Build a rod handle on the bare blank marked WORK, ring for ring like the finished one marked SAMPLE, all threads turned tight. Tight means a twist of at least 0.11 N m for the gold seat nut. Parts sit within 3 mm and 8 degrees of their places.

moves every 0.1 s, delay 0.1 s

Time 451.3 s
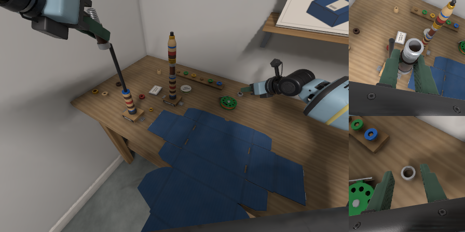C549 R586600387477564573595500530040e627562274 L455529343527564572594500465022e377516267 E494549

hold
R497510508 L499500509
R493520516 L497501518
R493526515 L496502523
R497523508 L495501524
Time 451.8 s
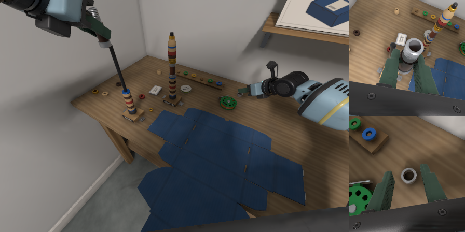C548 R585605390477564573595500530040e623564278 L455529347527564572594500465022e378517268 E494549

R500513502e497502503 L496501522
R500503500500500500483 L497502519
L498505511
R500500500 L499510504
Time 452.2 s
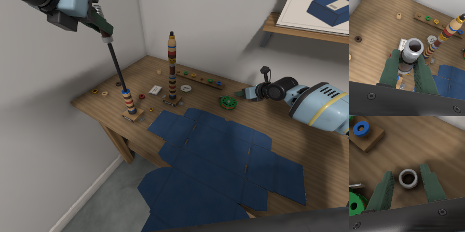C549 R584610392477565573595500530039e621565279 L453530356527564572594500465022e381518272 E494549

L499518500
L500526500e495507498
L501538501
L500544500
